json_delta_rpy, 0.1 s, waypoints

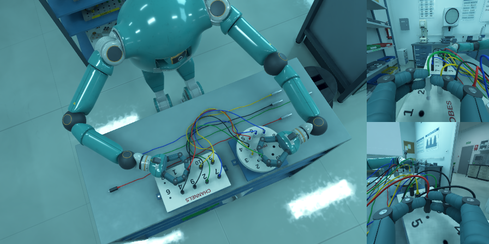R 645 -128 95, 53 85 -7, 85 -52 8, 5, tips 0 -12 129, 12 8 130, -12 11 131. L 708 127 128, 10 -99 -10, -99 -10 -7, 4, tips 0 12 130, 12 -7 130, -12 -11 131. Base. Camera 863 -158 1121, -37 8 -93, 37 93 -7

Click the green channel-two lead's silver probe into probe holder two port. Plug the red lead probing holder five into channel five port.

{"right": {"position": {"x": 1.1, "y": 0.1, "z": -7.1}, "rotation": {"roll": -0.4, "pitch": -0.2, "yaw": 0.0}, "grip": 0.00, "thumb": {"thumb_x": 0.0, "thumb_y": 8.4, "thumb_z": -5.3}, "index": {"index_x": 0.0, "index_y": -5.3, "index_z": -2.9}, "middle": {"middle_x": 0.0, "middle_y": -8.3, "middle_z": -4.5}}, "left": {"position": {"x": -1.2, "y": -1.1, "z": -7.0}, "rotation": {"roll": 0.8, "pitch": -0.1, "yaw": 0.1}, "grip": 0.00, "thumb": {"thumb_x": 0.0, "thumb_y": -11.9, "thumb_z": -8.1}, "index": {"index_x": 0.0, "index_y": 7.8, "index_z": -4.9}, "middle": {"middle_x": 0.0, "middle_y": 11.5, "middle_z": -6.5}}, "base": {"forward": 0.2, "left": 0.0, "turn_left": 0.0}}
